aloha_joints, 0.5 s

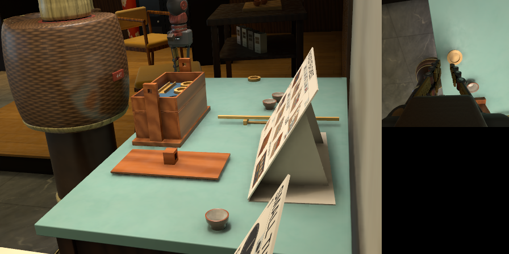R joints -69 26 60 77 1 17 -25, 204 458 865, -1 0 -100, 100 6 -1, 26. Torso joints 423. Base. Camera 1029 -1159 1313, -42 84 -35, 90 42 -9
[-1.205, 0.456, 1.046, 1.344, 0.014, 0.294, -0.439, 0.20, 0.423, 0.000, 0.000, 0.000]

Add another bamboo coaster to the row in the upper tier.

[-1.203, 0.519, 1.026, 1.283, 0.009, 0.304, -0.373, 0.20, 0.423, 0.000, 0.000, 0.000]
